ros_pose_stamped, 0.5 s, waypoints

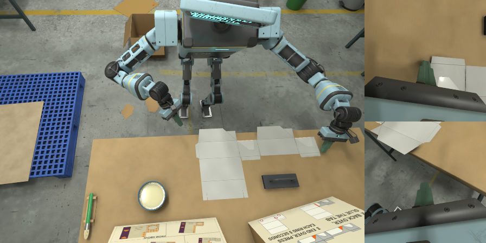R 498 -192 765, 47 47 -75, 71 -70 0, 0. L 676 509 778, 49 -8 -87, -13 -99 2, 0. Base. Camera 920 -242 1679, -43 6 -90, 6 100 4
right_pose: {position: {x: 0.4983, y: -0.1924, z: 0.7654}, orientation: {x: -0.862, y: -0.361, z: -0.329, w: 0.137}}
right_gripper: {position: 0.0000}
left_pose: {position: {x: 0.6761, y: 0.5092, z: 0.7782}, orientation: {x: 0.964, y: -0.062, z: 0.258, w: 0.025}}
left_gripper: {position: 0.0000}
base: {forward: 0.0000, left: 0.0000, turn_left: 0.000}

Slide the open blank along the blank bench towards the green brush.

right_pose: {position: {x: 0.4983, y: -0.1927, z: 0.7654}, orientation: {x: -0.862, y: -0.361, z: -0.330, w: 0.137}}
left_pose: {position: {x: 0.6747, y: 0.4408, z: 0.7724}, orientation: {x: 0.964, y: -0.060, z: 0.257, w: 0.025}}
left_gripper: {position: 0.0004}
